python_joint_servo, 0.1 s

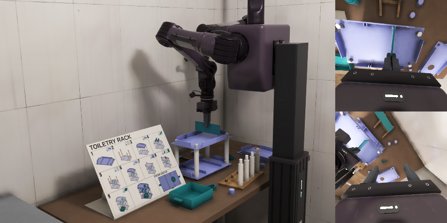R joints 117 43 -110 115 -81 17 -71, 435 -173 400, 0 0 -100, 77 -64 0, 72. L joints 103 -1 -122 111 -55 1 14, 320 -31 227, 1 0 -100, -9 -100 0, 3. Torso joints 875. Base. Camera -679 1547 685, 61 -77 -20, -79 -62 -3
right.servo_j([2.048, 0.751, -1.912, 2.000, -1.421, 0.303, -1.232])
right.gripper.move(0.072)
left.servo_j([1.806, -0.025, -2.138, 1.936, -0.956, 0.017, 0.243])
left.gripper.move(0.003)
torso.move(0.875)
base.move(0.000, 0.000, 0.000)

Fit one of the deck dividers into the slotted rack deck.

left.servo_j([1.803, -0.028, -2.137, 1.928, -0.958, 0.020, 0.248])
left.gripper.move(0.000)
